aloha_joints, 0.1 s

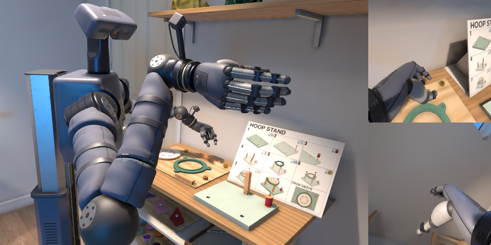R joints 33 66 14 142 14 -108 135, 427 -469 556, 99 -13 0, -13 -99 -7, 96, tips 15 -12 123, 21 106 124, 4 106 125, -13 107 122, -28 104 102. L joints -10 67 0 112 47 -40 74, 524 392 127, 34 -50 -80, -84 -55 -1, 19, tips 15 -23 125, 16 -71 126, 6 -43 74, -10 -40 66, -21 -39 60. Torso joints 716. Base. Camera 227 -932 600, 11 96 -26, 99 -10 4
[-0.173, 1.177, -0.002, 1.947, 0.828, -0.706, 1.297, 0.20, 0.015, -0.023, 0.125, 0.016, -0.071, 0.126, 0.006, -0.043, 0.074, -0.010, -0.040, 0.066, -0.021, -0.039, 0.060, 0.582, 1.149, 0.251, 2.471, 0.252, -1.884, 2.361, 1.00, 0.015, -0.012, 0.123, 0.021, 0.106, 0.124, 0.004, 0.106, 0.125, -0.013, 0.107, 0.122, -0.028, 0.104, 0.102, 0.716, 0.000, 0.000, 0.000]

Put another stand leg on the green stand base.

[-0.282, 1.268, 0.035, 1.842, 0.962, -0.587, 1.166, 0.20, 0.015, -0.023, 0.125, 0.015, -0.072, 0.126, 0.006, -0.043, 0.074, -0.010, -0.041, 0.067, -0.022, -0.039, 0.059, 0.585, 1.149, 0.248, 2.471, 0.252, -1.885, 2.362, 1.00, 0.015, -0.012, 0.123, 0.021, 0.106, 0.124, 0.004, 0.106, 0.125, -0.013, 0.107, 0.122, -0.028, 0.104, 0.102, 0.716, 0.000, 0.000, 0.000]
